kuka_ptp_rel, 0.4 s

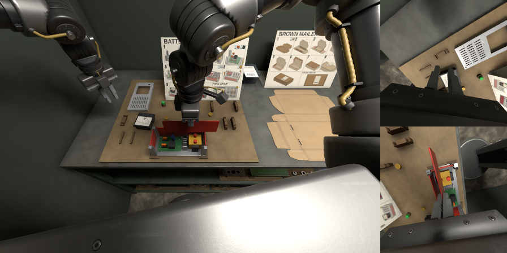R joints 122 10 -104 125 -65 22 -53, 388 -67 181, 0 0 -100, -98 19 0, 2. L joints 120 20 -129 87 -65 30 10, 589 230 166, 0 0 -100, 59 -81 0, 21. Torso joints 719. Base. Head -11 55. Camera 121 -14 544, 56 -11 -82, -19 -98 0

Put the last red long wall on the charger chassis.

R: PTP_REL {A1 -1.21, A2 -8.37, A3 3.43, A4 0.13, A5 0.90, A6 -1.66, A7 9.36}
R: GRIP(0.0)
L: PTP_REL {A1 -0.05, A2 -0.22, A3 -0.01, A4 -0.21, A5 -0.04, A6 0.09, A7 0.01}
